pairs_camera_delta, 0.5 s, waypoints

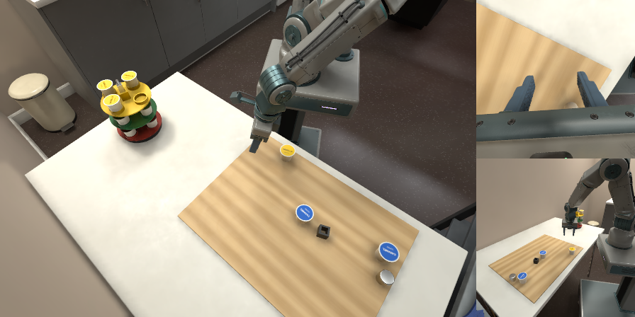R 51 -56 776, -17 50 85, 19 -83 53, 60. Base. Camera 743, -3 -54 -84

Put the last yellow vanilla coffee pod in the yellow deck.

position x=+109 y=+15 z=+37 rotation rx=+0.4 ry=+5.6 rz=+8.4
